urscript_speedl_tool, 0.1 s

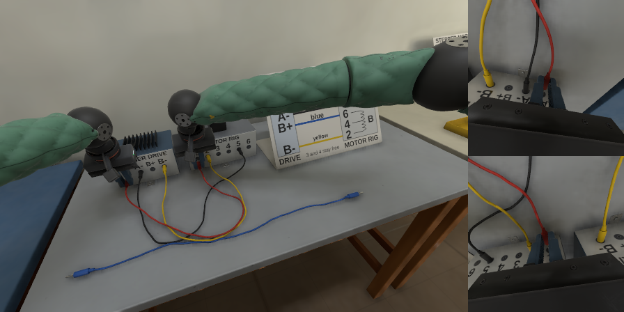R -139 391 514, -7 97 24, -96 0 -29, 11. L -343 391 450, -8 97 24, -96 0 -29, 11. Camera 444, -4 58 81, 100 7 0

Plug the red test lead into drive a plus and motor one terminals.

speedl(in_tool([-0.025, -0.001, 0.011, 0.00, 0.00, 0.00]), a=5) # right
rq_move(255) # right
speedl(in_tool([-0.028, 0.000, 0.008, 0.00, 0.00, 0.00]), a=5) # left
rq_move(255) # left
